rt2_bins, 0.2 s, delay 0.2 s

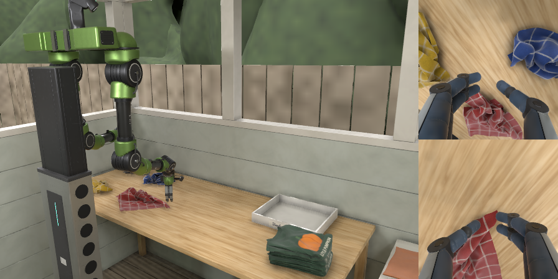R 420 -116 859, 0 0 -100, -77 -64 0, 26, tips 0 -22 145, 12 21 146, -12 21 146. L 515 310 939, 0 0 -100, 74 -67 0, 26, tips 0 23 146, 12 -20 146, -12 -21 146. Base. Camera -890 -1408 1659, 77 59 -25, 60 -80 -2

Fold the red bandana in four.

0 127 128 127 128 128 128 203 128 128 128 128 128 128 128 128 128 128 128 128 128 128 128 202 128 128 128 128 128 128 128 128 128 128 128 128
